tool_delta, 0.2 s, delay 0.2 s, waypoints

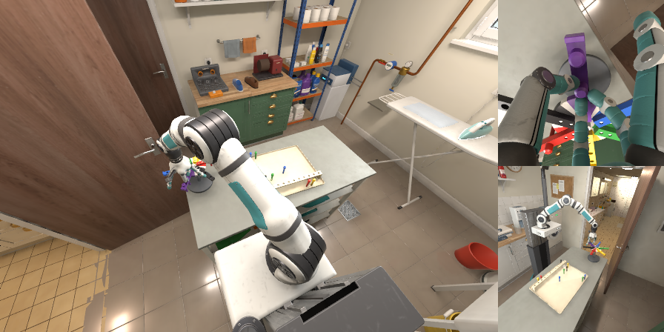R -335 731 514, 0 100 1, -39 -1 92, 18, tips 0 -17 144, 91 -30 145, 10 14 145, -10 14 145, -91 -29 145. Base. Camera 932, 0 78 63, 100 0 0

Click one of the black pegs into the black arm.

R445477460500500476509t500497500i522493485m502502500r498503500l479493484 B500500500
